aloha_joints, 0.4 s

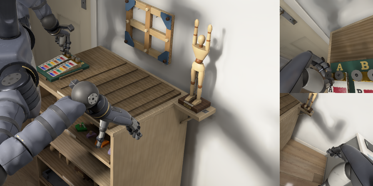R joints 107 108 -82 137 -83 73 -169, 340 -360 257, 0 0 -100, 94 34 0, 96, tips 15 -12 123, 21 106 124, 4 106 125, -13 107 122, -28 104 102. L joints 3 127 -64 122 20 -28 136, 270 608 75, 0 0 -100, -53 -85 0, 12, tips 18 -32 124, 24 -60 126, 5 -58 124, -10 -40 61, -21 -40 56. Torso joints 643. Base. Camera 126 -1454 1109, 21 82 -53, 97 -23 4
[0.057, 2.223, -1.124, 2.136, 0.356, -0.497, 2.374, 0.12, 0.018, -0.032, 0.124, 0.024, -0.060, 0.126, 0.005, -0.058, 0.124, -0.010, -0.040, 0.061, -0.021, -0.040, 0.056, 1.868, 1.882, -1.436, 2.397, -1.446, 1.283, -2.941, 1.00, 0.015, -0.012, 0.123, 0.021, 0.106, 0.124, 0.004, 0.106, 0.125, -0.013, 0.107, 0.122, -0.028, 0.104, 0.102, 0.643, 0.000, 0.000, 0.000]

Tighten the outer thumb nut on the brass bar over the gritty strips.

[0.207, 2.204, -1.257, 2.085, 0.110, -0.319, 2.283, 0.00, 0.018, -0.069, 0.105, 0.020, -0.039, 0.117, 0.005, -0.044, 0.117, -0.010, -0.041, 0.058, -0.021, -0.040, 0.053, 1.867, 1.880, -1.436, 2.396, -1.447, 1.282, -2.940, 1.00, 0.015, -0.012, 0.123, 0.021, 0.106, 0.124, 0.004, 0.106, 0.125, -0.013, 0.107, 0.122, -0.028, 0.104, 0.102, 0.643, 0.000, 0.000, 0.000]
